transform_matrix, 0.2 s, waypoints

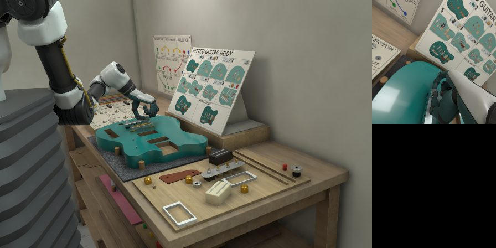R 521 -305 908, 0 0 -100, 35 -93 0, 6, tips 13 33 107, 23 63 108, 6 45 69, -10 42 62, -22 40 56. Base. Camera -728 -536 1272, 95 6 -30, 4 -100 -7
matrix: 0.935 0.355 0.000 0.521 0.355 -0.935 -0.001 -0.305 -0.001 0.000 -1.000 0.908; gripper: 0.006; thumb: 0.013 0.033 0.107; index: 0.023 0.063 0.108; middle: 0.006 0.045 0.069; ring: -0.010 0.042 0.062; little: -0.022 0.040 0.056
base: 0.000 0.000 0.000

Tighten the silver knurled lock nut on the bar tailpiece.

matrix: 0.935 0.354 -0.001 0.521 0.354 -0.935 -0.001 -0.306 -0.001 0.000 -1.000 0.907; gripper: 0.000; thumb: 0.019 0.037 0.104; index: 0.019 0.056 0.105; middle: 0.006 0.045 0.068; little: -0.021 0.040 0.056
